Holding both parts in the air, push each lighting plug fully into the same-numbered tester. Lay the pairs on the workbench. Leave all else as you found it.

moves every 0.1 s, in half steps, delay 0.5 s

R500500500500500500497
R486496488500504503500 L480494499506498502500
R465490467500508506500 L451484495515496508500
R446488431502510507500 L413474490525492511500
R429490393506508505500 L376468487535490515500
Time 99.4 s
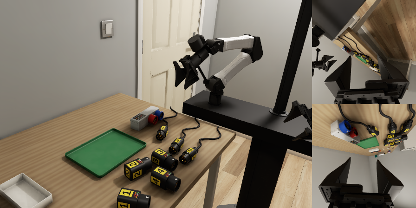C524 R533599521431554452549487414075 L633617457430564532512555417075

R421498362507504504500 L350466483541488514500
R420510345511500502500 L339466481546488514500
R421518338510496501500 L334464480548486512500
R425526339511494499500 L334464480549486511500
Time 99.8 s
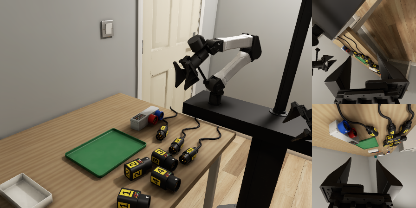C524 R533600519433556452550487415072 L631617457430564533513557419075

R428534342513492498500 L334466480550486509500
R434544350517490496500 L336468479552488508500
R438552355520490496500 L340470480552488508500
R439558360521490494500 L341472481553488506500
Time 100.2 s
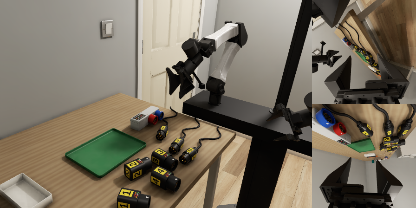C524 R524603499437563454554492416072 L611615454426555539515570431075

R444560363522490493500 L349474482550488507500
R447564369522488493500 L354476482549488505500
R453564377524488491500 L371480483541490504500
R460562388521488492500 L390484486536492505500
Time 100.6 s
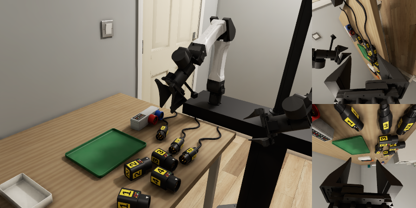C524 R514609475442568455559497419072 L586612450422544545517584448075

R467554404518488492500 L419488490526496504500
R475546422515490492500 L441492494519498503500
R480540440514492493500 L463494497
R486536456510494495500 L480496499506500502500
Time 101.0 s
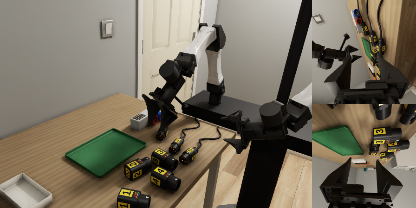C524 R504616451446572456563501422072 L563611447418532548517593468075

R492540472508494497500
R499544489505496497500
R503540497
hold
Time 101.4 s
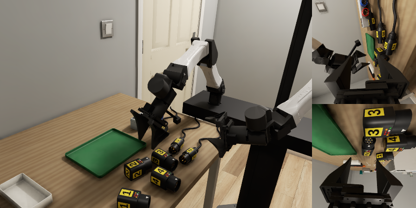C524 R496622433448574457567503426072 L550610445416524549516596479075

hold
R498506493
hold
hold
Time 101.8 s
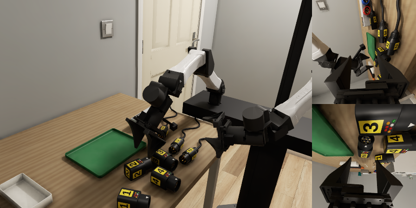C524 R494627428450575458568504427072 L549609444416523549515597480075

R494510489497498503500
R486518480495498506500
R480534474493500508500
R476548473
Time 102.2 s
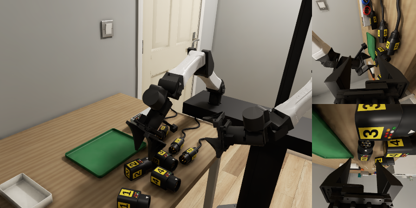C524 R494629428450576458568504427072 L549609444416523549515597480075

R476554476496498505500
R479552479
R485544481
R489534485499498502500
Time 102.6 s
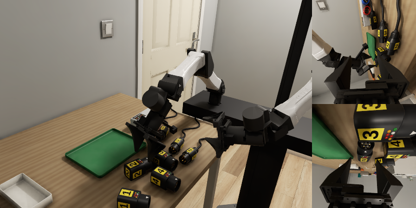C524 R494630428450576458568504427072 L549609444416523549515597480075

R491522489
hold
hold
R497502495497498500460
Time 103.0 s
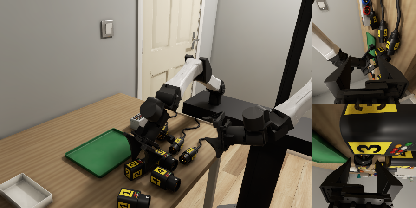C524 R491638425449575457568504427072 L549609444416523549515597480075

R497502495497498500460
R497502495497498500460
R500502494499498502460
R500502494499498502490
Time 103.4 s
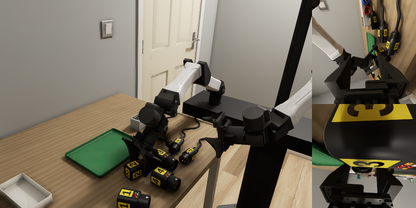C524 R490642424449575457568504427072 L549609444416523549515597480075

R498502496499498502490
R497502495499498502490
hold
hold
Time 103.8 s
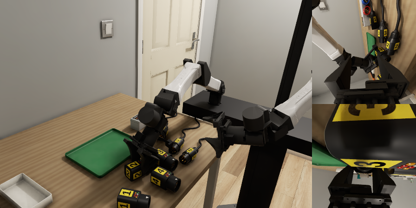C524 R490642424449575457568504427050 L549609444416523549515597480075

R498502496
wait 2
R504474501 L486492501510502506500
R512444505 L476488497518504513500
R520418507496492502500 L464490495522504517500
R526400507492482503500 L463492494524504518500
R537408516490472505500 L469494496520504517500
R550424525490460505500 L476496497
R569434539489448506500 L486496501
R587438549486438507500
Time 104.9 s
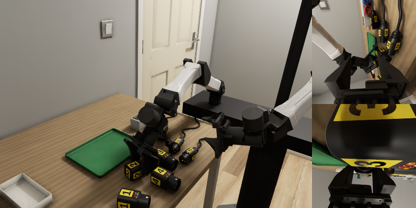C524 R491641424450575457568504427050 L547610444416521549514597482075

R604438564485428505500
R617440576486422504500
R629442586487418502500
R638448594490416499500
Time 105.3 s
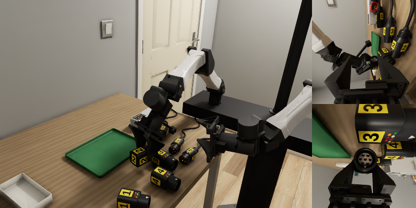C524 R496629428453574452574503433050 L542611443415511551508599491075

R634452596490420499500 L502500501502502501500
R625456591491426498500
R611468565491440498500
R593480533493454499500
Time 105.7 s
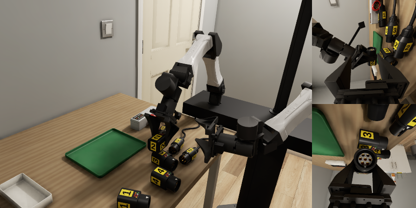C524 R511622441468574441589501454050 L541610443415509552506600493075

R567492500
R538496478494486500500
R517496472
hold
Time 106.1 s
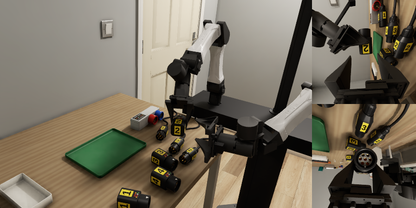C524 R529615456491572431599500487050 L541610443415509552506600493075

hold
R493492486495502503500
hold
hold
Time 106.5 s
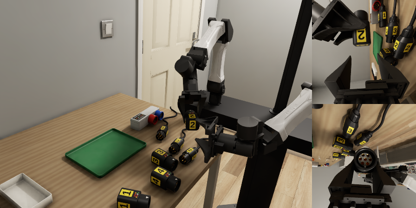C524 R541613459504571429600499505050 L541610443415509552506600493075

L493494520499498504497
L486490538498494509500
L480492554
L477490560
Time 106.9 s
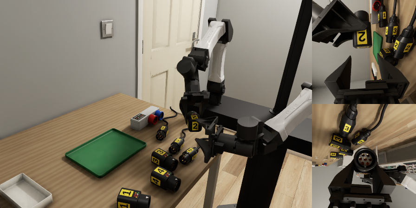C524 R542613458505570429600499506050 L541610443415509552506600493075

L481486550
L486488538498496506500
L490488523
hold
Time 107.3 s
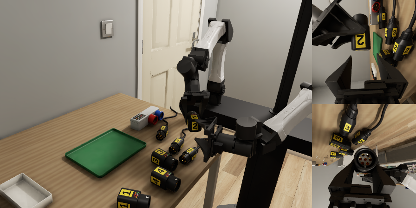C524 R542613458505570429600500506050 L541611446415509552506600493072

hold
L497488497500498503460
L497488497500498503460
L497490497500498503460
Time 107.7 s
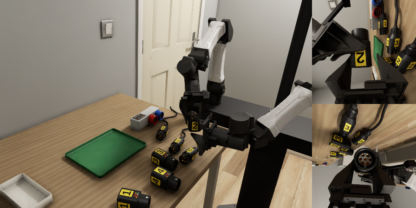C524 R542613458505570429600500506050 L539612455414508551504600492072

L498496499500498500490
L498496499500498500490
L498496499500498500490
hold
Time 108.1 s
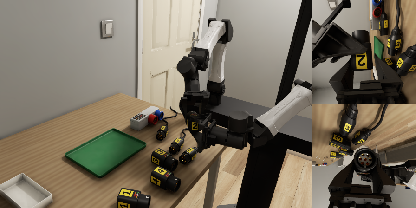C524 R542613458505570429600499506050 L538611455414507551503600492050

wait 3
R497494492496502502522
hold
R495494493
hold
R498500506496500502500
R497510524495498503500
R499528552493502502492
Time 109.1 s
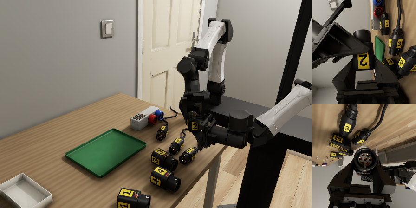C524 R542613458505570429600500506063 L538611455414507551503600492050

R498546581493512499500
R497550580493524496500 L505488488500502500500
R494540553491536495500 L518480470498506499500
R489526519490548494500 L533466441498510499500
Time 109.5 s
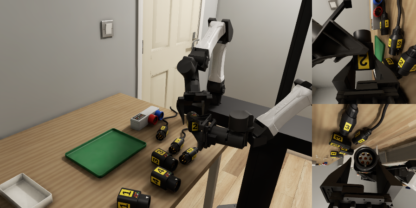C524 R541613458504570428600500506072 L538611455414507550503600492050

R482518500490562494500 L549450410
R479516484493570496500 L563436388
R478514470497576497500 L572426377500506500500
R478510455503574500500 L574410382502502501500
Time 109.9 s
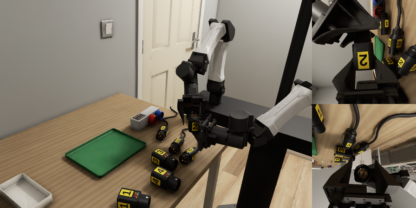C524 R542621471501570429600498499064 L538611455414507550503600492050

R481512446511570502500 L571390395506496502500
R481506436516562506500 L562368414505488507500
R484502427521552510500 L550346440505482512500
R487504430522542508500 L536338468504478517500
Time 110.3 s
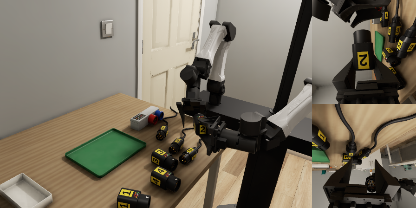C524 R543626473488570430597493477064 L544605440414508551504600491050

R488508434519532509500 L524342491504478520500
R491518452 L514364505503480518500
R495528475510514504500 L511392509502486515500
R497530492 L509424508502490513500
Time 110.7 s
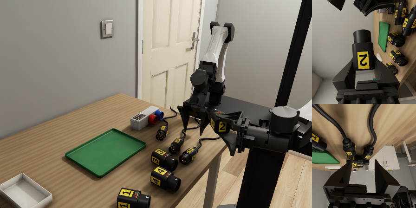C524 R543627462470572438588495452064 L554589422411505546501600491050

L505454504
hold
hold
hold
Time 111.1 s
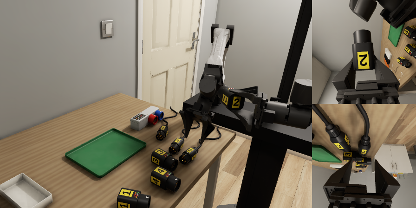C524 R542628450460574447581502441064 L558568421408498538494599491050

R488518489495506503500
R480538480493506505500
R476556473
R478560470493502505500
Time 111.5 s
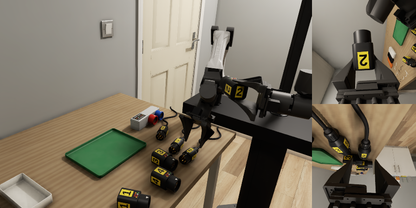C524 R542631450459576450580504440064 L559563422407495536492599492050

R481548473495500503500
R486536480
R490520484497500503500
hold
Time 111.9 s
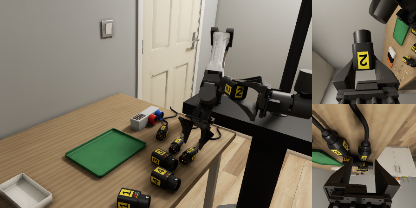C524 R541634450458576451579504439064 L559563422407495536492599492050

hold
R495498493497500503460
R495500496499500502460
R495500496499500502460
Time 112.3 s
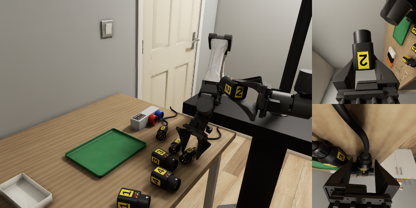C524 R539643448457576451578504438064 L559563422407495536492599492050

R495500496499498502490
R497500497499498502490
R497500497499498502490
hold
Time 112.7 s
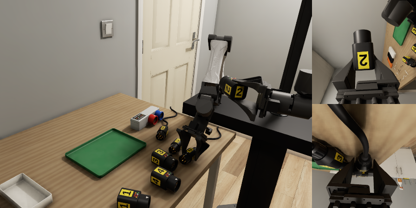C524 R538643447457575450579504438044 L559563422407495536492599492050

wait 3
R506482505504494498500
R508460515510488498500
R502426528512468495500
R487402542511450496500 L500486503496496505500
R472404563508430497500 L498490514483492514500
R464416580504414501500 L497494534465484525500
R463424588496406505500 L496508568446478538500
R471426588488404511500 L498516597434474546500
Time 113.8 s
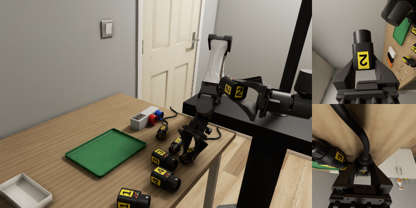C524 R538643447457575450579504439040 L559563422407495536492599492050

R482418585476406519500 L501524620427472550500
R495410578465412525500 L504524626427470550500
R512402577455420533500 L506522624431472549500
R529396576448428542500 L505520616439474542500
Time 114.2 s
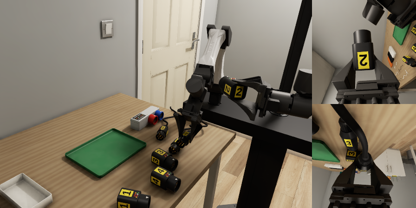C524 R533628452465576445588505452040 L559563423406495535492599491050

R558402580444438546500 L498520597453478536500
R583416581442448548500 L492520576466484526500
R597442574446458546500 L487512555480488520500
R601466564452468543500 L484502537490492515500
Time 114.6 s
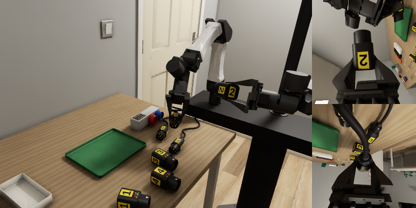C524 R524614468485569430599510489040 L560572443405491530480591464050

R594486545460476537500 L487496521
R581496526467484532500 L492490506498496509500
R558492500476492524500
R534482482
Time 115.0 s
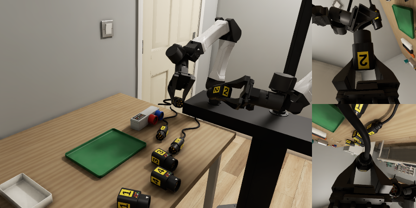C524 R529602483493550414595529509040 L561580462405487528473578443050

R519470472
R508466473492502509500
R501472480493502508500
hold
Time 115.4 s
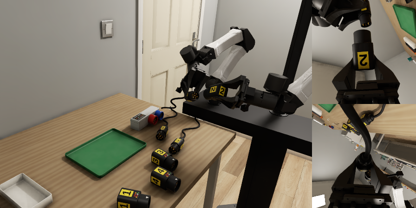C524 R544601493496532405588546512040 L559583468405485527471575440050

hold
hold
hold
R498484493496498505500
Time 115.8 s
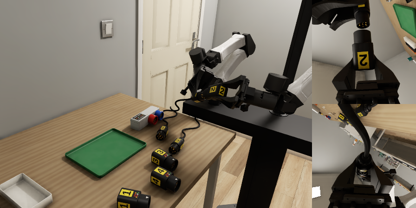C524 R551599491499527404585551513040 L559582467405485527471574440050

R501482490496496505500
R503480487496494505500
R503480487
R503482484497494503500
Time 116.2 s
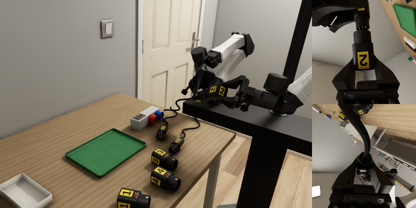C524 R551598490498526404585552512040 L559582467405485527471574440050

R503482484497494503500
R500480482497496500500
R499476480 L497488497
R500474479494498500500 L497492500499500504500
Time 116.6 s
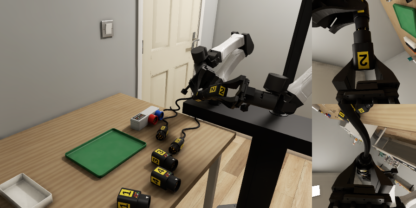C524 R551597489499526403584552513040 L559582467405485527471574440050

R503470479492498503500 L499496504
R501470480490496505500 L499502507499504502500
R502468483489496506500 L501506508498504499500
L501506508
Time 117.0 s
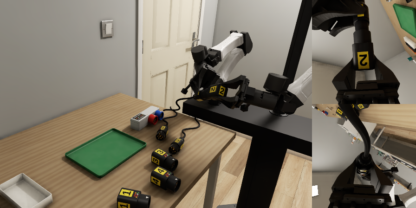C524 R552596487502526403584552516040 L559582467405485527471574440050

hold
hold
R511434478477484517500 L510540538500516484500
R527396466464472527500 L520576568501530472500
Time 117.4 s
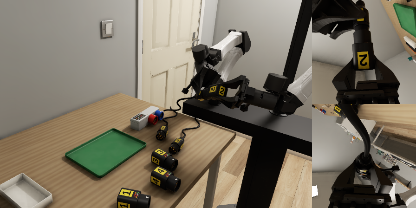C524 R553595485504526403584551517040 L559582468405484527470574440050

R545358457449458538500 L535612597503544457500
R565328453438446547500 L552646623503558442500
R579308452430436553500 L568670639505566430500
R595286455421428561500 L583688652506576420500
R608272459414418565500 L599702663507584410500
R619258464407410570500 L612716672510590400500
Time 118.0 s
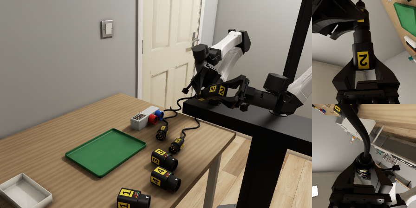C524 R554594484505525403584551517040 L559582469405484528470574440050

R500500500500500500500 L500496497500500500500
hold
hold
L497506503500502500500
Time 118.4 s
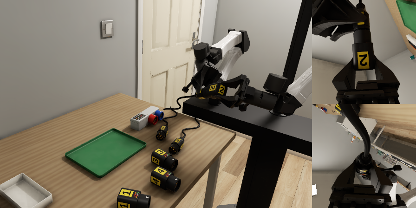C524 R554591483505525403582555518040 L559583472406483529468574441050

hold
hold
hold
hold
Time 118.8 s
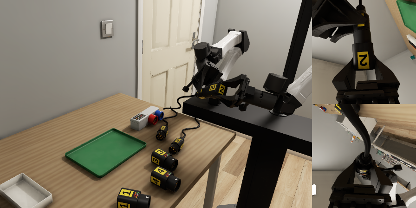C524 R555591483505525403582554518040 L559583472406483529468574441050

hold
R493508505504506501500 L500474494498496511500
R484528515513514498500 L497448479499488523500
R488512508507508501500 L498462490498494517500
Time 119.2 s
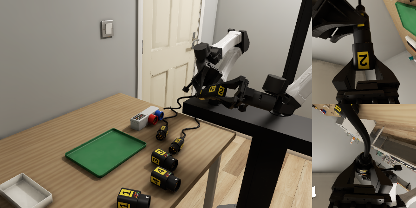C524 R554593483504528404583552518040 L559583470405482527469574441050

R494492498498502506500 L501484508498502509500
R498486493495498506500 L501490514499504507500
L502490515
hold
hold
L502488510500504506522
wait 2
L500492506
L509498508498500506500
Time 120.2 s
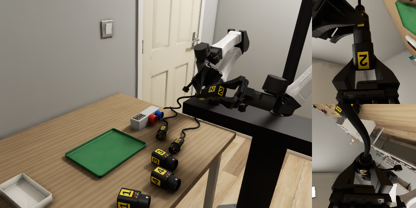C524 R554593484503528404583553518040 L558583470405481526469574440050

L526506512491496511500
L545530521477494514504
L559552533454492516500
R486486495495502506500 L553558536428494519500
R464484498495506506500 L532552533402498521500
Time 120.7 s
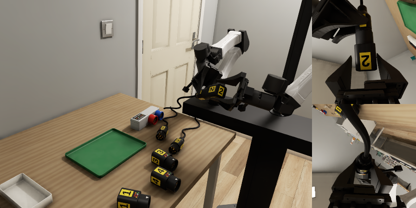C524 R554593483503528404583553518040 L559582470406480527467573440072

R434488503496514505500 L507538525385500522500
R402496512498522499500 L491528519375500524500
R374506520501532493500 L484530512371498520500
R354516527503540487500 L479532506372496519500
